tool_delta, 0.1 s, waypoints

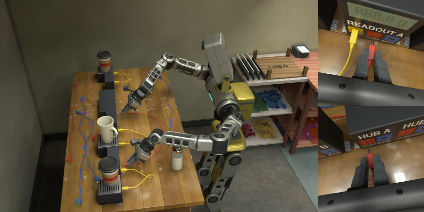R -206 1270 1575, -63 77 -8, -13 0 99, 11. L -144 1267 1171, -64 76 -9, -14 0 99, 11. Base. Camera 2411, 0 61 79, 100 0 0

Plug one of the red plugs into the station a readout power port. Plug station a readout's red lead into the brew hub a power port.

R503500501500500500489 L502500501500500500489
